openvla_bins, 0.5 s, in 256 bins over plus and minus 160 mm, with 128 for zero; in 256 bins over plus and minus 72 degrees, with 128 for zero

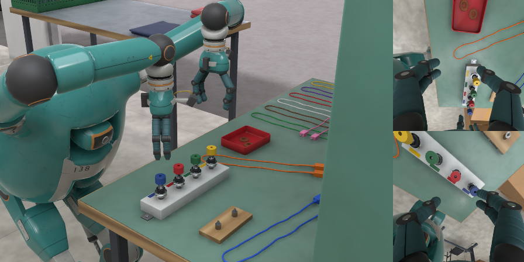R -79 34 1227, 1 91 42, 1 42 -91, 68, tips 0 -43 145, 12 42 147, -12 42 147. L 48 -84 1423, 0 91 42, 76 27 -59, 69, tips 0 44 145, 12 -43 147, -12 -42 147. Base. Camera 704, 0 -91 -42

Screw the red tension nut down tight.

84 115 109 128 95 113 141 128 128 128 128 128 128 128 128 128 128 128 128 128 128 128 140 128 128 128 128 128 128 128 128 128 128 128 128
